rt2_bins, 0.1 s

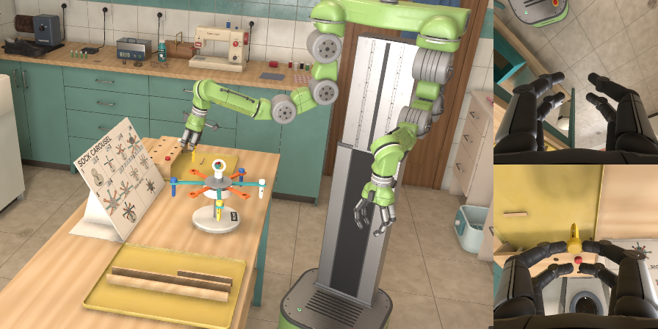R 356 -604 993, 9 -23 -97, 93 35 0, 18, tips 18 -18 131, 18 16 131, -18 12 130, -18 -11 130. L 505 195 1002, 0 0 -100, 27 96 0, 35, tips 18 26 147, 18 -25 147, -18 -26 147, -18 26 147. Base. Camera 1868 487 1809, -79 -43 -43, -50 86 7

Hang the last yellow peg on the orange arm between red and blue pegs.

0 142 138 136 127 128 128 250 128 128 128 128 127 128 128 127 128 128 129 128 128 128 128 128 128 128 185 128 128 128 128 128 128 128 128 128 128 128 128 128 128 128
